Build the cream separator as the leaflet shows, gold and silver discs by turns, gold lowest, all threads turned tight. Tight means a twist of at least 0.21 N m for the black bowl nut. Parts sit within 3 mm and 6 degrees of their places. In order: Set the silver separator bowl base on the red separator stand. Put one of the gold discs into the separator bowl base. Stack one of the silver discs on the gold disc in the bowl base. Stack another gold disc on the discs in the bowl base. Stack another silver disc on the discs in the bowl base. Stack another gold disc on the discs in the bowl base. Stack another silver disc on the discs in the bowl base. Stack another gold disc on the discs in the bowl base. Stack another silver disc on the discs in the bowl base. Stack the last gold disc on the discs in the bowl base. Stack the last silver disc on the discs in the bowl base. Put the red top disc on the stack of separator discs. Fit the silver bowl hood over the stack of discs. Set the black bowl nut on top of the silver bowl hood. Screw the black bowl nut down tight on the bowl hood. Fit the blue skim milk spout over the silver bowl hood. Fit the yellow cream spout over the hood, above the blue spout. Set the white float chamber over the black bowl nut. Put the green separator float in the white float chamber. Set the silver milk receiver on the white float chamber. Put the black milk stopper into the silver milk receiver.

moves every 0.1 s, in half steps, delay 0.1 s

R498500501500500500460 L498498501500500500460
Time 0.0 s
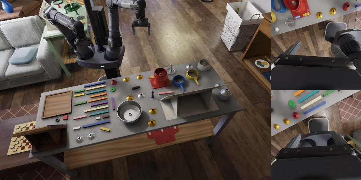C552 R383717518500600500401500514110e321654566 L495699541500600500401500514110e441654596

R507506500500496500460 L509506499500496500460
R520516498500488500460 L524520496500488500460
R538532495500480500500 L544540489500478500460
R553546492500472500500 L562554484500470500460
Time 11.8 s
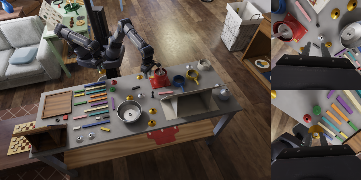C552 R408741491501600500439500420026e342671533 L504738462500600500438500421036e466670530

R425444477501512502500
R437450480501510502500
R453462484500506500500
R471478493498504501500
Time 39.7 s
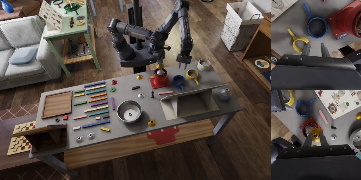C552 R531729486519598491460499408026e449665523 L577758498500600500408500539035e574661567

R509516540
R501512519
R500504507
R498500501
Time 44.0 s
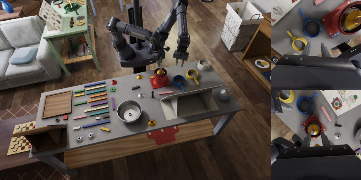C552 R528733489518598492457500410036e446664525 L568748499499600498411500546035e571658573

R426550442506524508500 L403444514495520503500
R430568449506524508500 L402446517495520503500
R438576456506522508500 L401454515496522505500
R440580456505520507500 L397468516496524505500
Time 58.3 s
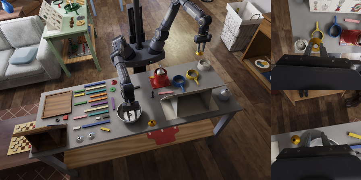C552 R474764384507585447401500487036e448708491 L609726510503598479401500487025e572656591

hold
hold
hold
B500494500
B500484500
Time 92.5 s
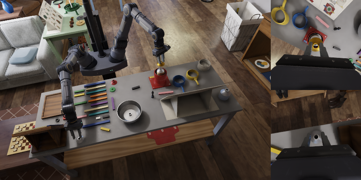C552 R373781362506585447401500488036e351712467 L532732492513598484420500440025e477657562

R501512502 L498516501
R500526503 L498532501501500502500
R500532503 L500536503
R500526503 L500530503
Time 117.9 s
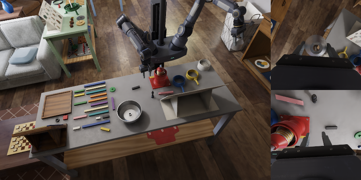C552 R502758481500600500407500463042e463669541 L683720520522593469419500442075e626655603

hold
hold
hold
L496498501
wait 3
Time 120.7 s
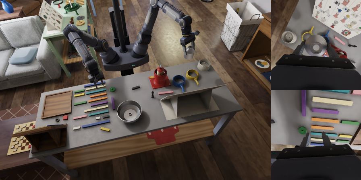C552 R402758460500600500407500462042e363669521 L583720502522593470419500441075e525655584

B500439501
B501442501
B501447501
B500453501
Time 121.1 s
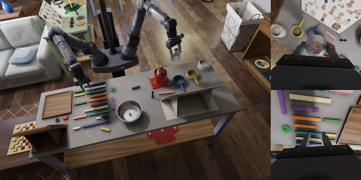C552 R377758455500600500408500462042e337669515 L557720497522593470419500441075e499655579

B500460501
B500466500
B500473500
B500480500
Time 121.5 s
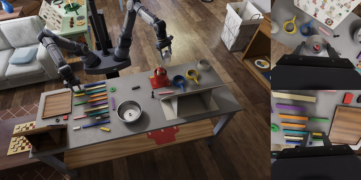C552 R360758451500600500408500462042e319669511 L540720494522593470420500441075e482655575

B500488501
B500495500
hold
hold
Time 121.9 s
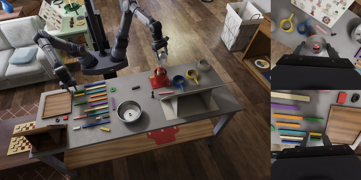C552 R354758450500600500408500462042e314669510 L534720493522593470420500440075e476655574

hold
hold
R486506488500502500500 L490508502
R474512469500506500500 L482520503
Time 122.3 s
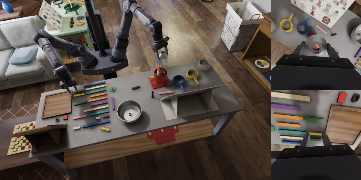C552 R354758450500600500408500462042e314669510 L534720493522593470420500441075e476655574

R457522449500510500500 L484526501
R447528435500512500500 L491524501
R439534426500512500500 L495516503
R437532424500512500500
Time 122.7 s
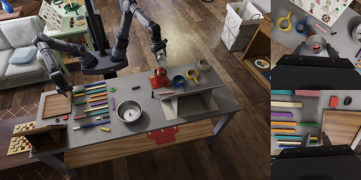C552 R346762440500600500405500468042e312674504 L532726493522593470420500441075e476655575

R436532423498514501500
R435534421497516500500
R438536421497514500500
R436538423498514501500
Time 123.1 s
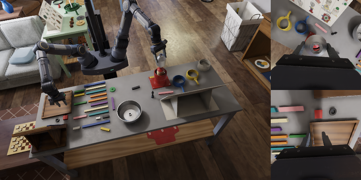C552 R333770423500600500403500477042e311684494 L531726493522593470420500441075e476655575

R442540428498512501500e502576447
R449544438498512501500
R466544458
R482538478498504501500
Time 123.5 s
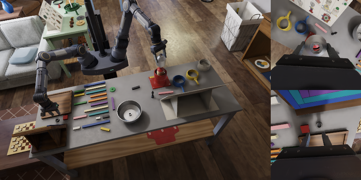C552 R320779408500600500401500487042e311700483 L531726493522593470420500441075e476655575

R495520493
hold
hold
hold
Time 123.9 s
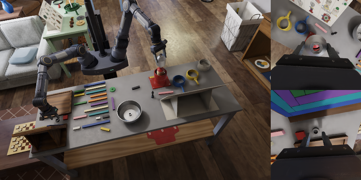C552 R318784405500600500401500488042e312705481 L531726493522593470420500441075e476655575

hold
R501514502 L500518500
R501530502 L501540502500498500500
R500540503 L501560502
R500536503 L500570503
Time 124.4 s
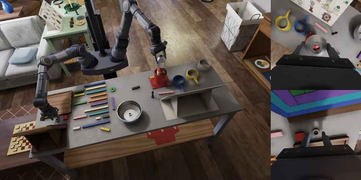C552 R318787405500600500401500488042e312706480 L532730493522593470420500440075e476655573

R498520501 L500572503
L500568503
L500554503
L500536503
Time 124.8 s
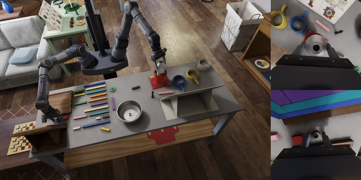C552 R318792405500600500401500488042e312708479 L532746493523593470420500440075e478656568

L500526503
L500522503
L500520503
L500518503
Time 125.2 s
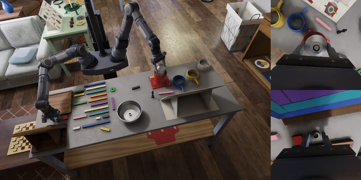C552 R318792405500600500401500488042e312708479 L532753493522593470420500440075e480657565

hold
hold
hold
R500498503502500499460 L500502503500500500517
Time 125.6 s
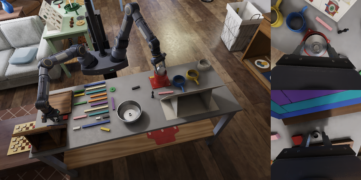C552 R318792405500600500401500488042e312708479 L532755493523593470420500440075e480657563

hold
R501498502500500500500
R501498502 L500500500
hold
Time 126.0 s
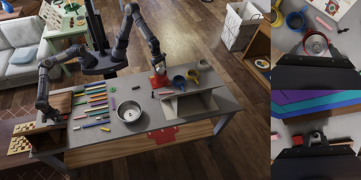C552 R318792405500600500401500488031e312709479 L532756493523593470420500440092e480657563

hold
R500488503 L500490503
R502470503 L500474503501500502500
R511446509500494500500 L496460515506500505503
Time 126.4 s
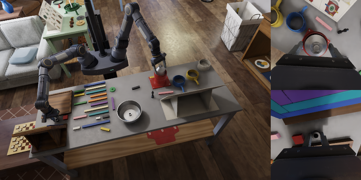C552 R318791405500600500401500488030e312708479 L532754493523593470420500440092e480657564

R528428522500486500500 L490452534514500510500
R545424537500478500500 L484452550520500515500
R559430549500472500500e497440534 L480456555524500520500
R568438555500468500500 L480464555526500521500
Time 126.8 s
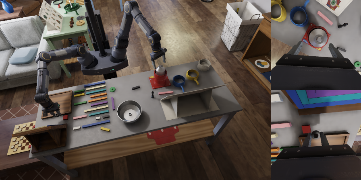C552 R325777410500600500403500477030e312698484 L529745500515597481420500440095e478656569

R573444559500464500500 L480468555525502519500
R576448559502464499500 L483476546520500515500
R574450561502464499500 L488482535515500511500
R574450561502464499500 L492490520510500508500
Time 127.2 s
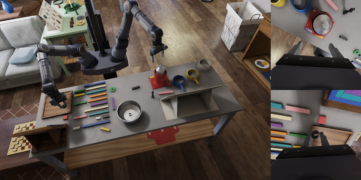C552 R340765422500600500412500453030e313686492 L525739510503600497420500440095e478656571

R575450562500464500500 L495496511
R576452559500464500500
R573452559502464499500e509476520
R576450559502464499500
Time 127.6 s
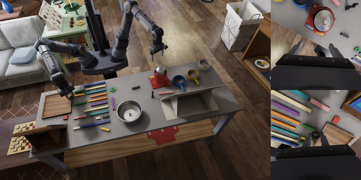C552 R357755435500600500428500431030e316677498 L525738512500600500420500440095e478656570

R573452559500466500500
R573450559500464500500
R574450561500464500500
R573452559502464499500
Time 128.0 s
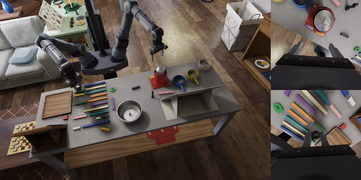C552 R373745447500600500449499414030e319672502 L525738512500600500420500440095e478656570

R574452561502464499500
R572452557500466500500
R570452556500466500500e524496496
R558460548500472500500e520500491
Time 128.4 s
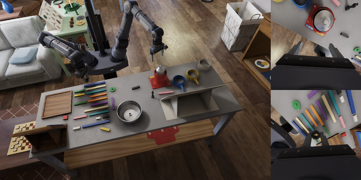C552 R389734459500600500473500404030e324668504 L525738512500600500420500440095e478656570

R542472536502478499500
R525484522502486499500
R510492510
R501496504499500498500
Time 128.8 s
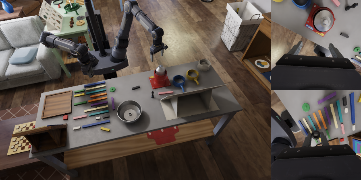C552 R397729465500600500486500401030e328668502 L525738512500600500420500440095e478656570

hold
hold
B500502500
B500507500
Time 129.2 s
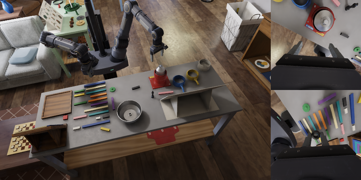C552 R397729465501600500486500401030e328668503 L525738512500600500420500440095e478656570

B500515500
B500523500
B500531500
B500538500
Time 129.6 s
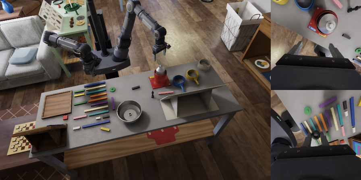C552 R404729467501600500486500401030e333668504 L532738513500600500420500440095e483656571

B500545500
B500551501
B500558501
B500561500
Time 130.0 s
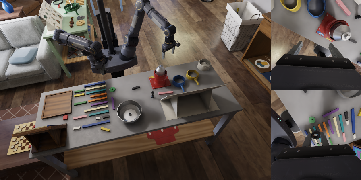C552 R423729471501600500486500401030e352668508 L551738518500600500420500440095e501656575

R498500501 B500566500
B500569501
B500572501
B501574500
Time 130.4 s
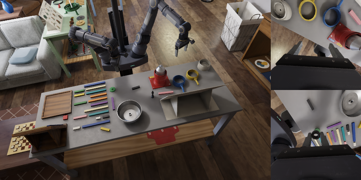C552 R451729476501600500486500401030e378668513 L579738524500600500420500440095e528656581

B501573500
B500574500
B500571501
B500569501
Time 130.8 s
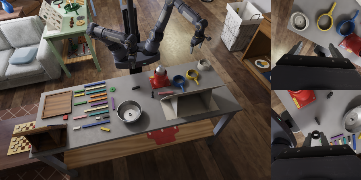C552 R482729483500600500486500401030e409668519 L610738530500600500420500440095e559656587

B500567501
B500563500
B500559500
B500554500
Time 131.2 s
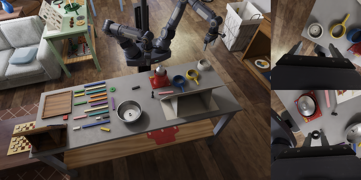C552 R509729489500600500487500401030e437668525 L637738536500600500420500440095e586656593

B500546501
B500541500
B500533500
B500527500
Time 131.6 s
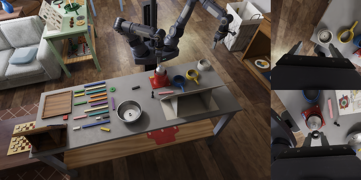C552 R528729493500600500487500401030e457668529 L656738540500600500420500440095e606656598

B500518501
B500510500
hold
hold
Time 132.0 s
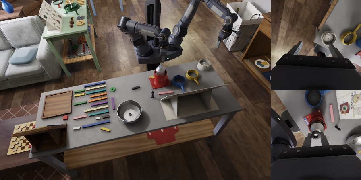C552 R535729494500600500487500401030e465668531 L663738541500600500420500440095e615656600

hold
hold
R488510501 L489500495497506500500
R479522498500502500500 L476500490493514500500
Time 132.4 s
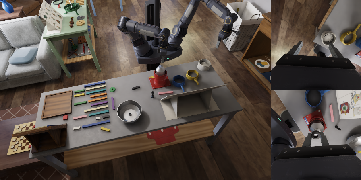C552 R535729494500600500487500401030e465668531 L662738541500600500420500440095e615656599

R479528498 L462502480488524501500
R487528499 L453504474486530500500
R493516500 L449504472484532499500
R496506501 L446504472483534500500
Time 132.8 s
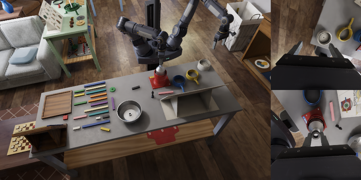C552 R531735493500600500486500401030e463668532 L654739536499600491411495456095e614655603

L446502472483534500500
L443504471483536500500
L445504470483534500500
L445504470484534501500
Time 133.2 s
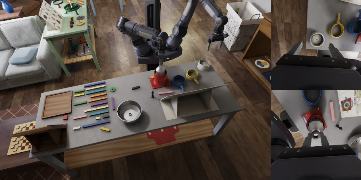C552 R531736493500600500486500401030e463668532 L643740530496598480402492481095e612655607

L443502471484534501500
L443502471483536500500
L443502471483536500500
L443504471483534500500
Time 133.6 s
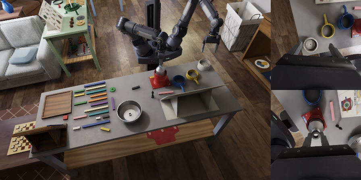C552 R531736493500600500486500401030e463668532 L631741523489595470401491507095e612655609

L443504471483534500500
L445504473484534501500
L443504474485534503500
L442502472483534504500
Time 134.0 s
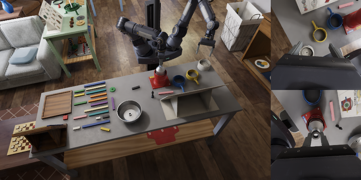C552 R531736493500600500486500401030e463668532 L619742517480591463406492533095e612655608

L439502472483536504500
L441504475485536506500
L441504475486534508500
L440502473487536509500
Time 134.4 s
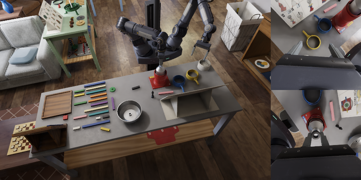C552 R531736493500600500486500401030e463668532 L607743511466585460418494557095e613655603

L440502473490536510500
L438502475491536511500
L439502479492534513500
L442502480493534515500
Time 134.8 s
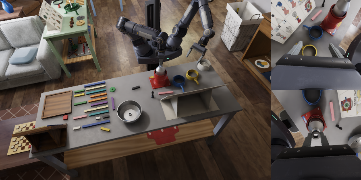C552 R531736493500600500486500401030e463668532 L594744506450579465436493577095e615656594

L441504478493536515500
L441504478494536516500
L442502480494534516500
L440500481494534516500
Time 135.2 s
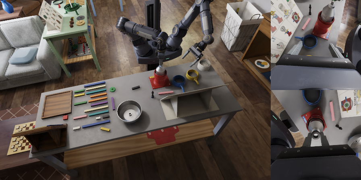C552 R531736493500600500486500401030e463668532 L582745501434572477459491591095e617659581

L443502481496534515500
L443502481497534517500
L445502480495534518500
L443502481494536516500
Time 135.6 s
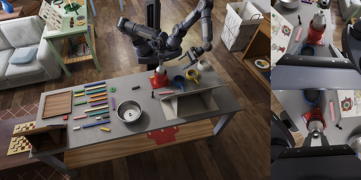C552 R531736493500600500486500401030e463668532 L570746496422563494484490598095e618664567

L443502481494536516500
L446502482496534515500
L446502482496534515500e484546431
L446500482497534517500e478548430
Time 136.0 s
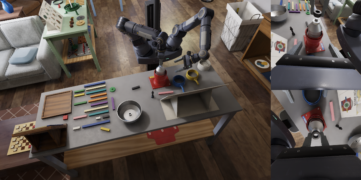C552 R531736493500600500486500401030e463668532 L558746492416553513511493599095e618673553

L447502483497532517500
L454502486496530515500
L463502489495524511500
L474500491496516508500
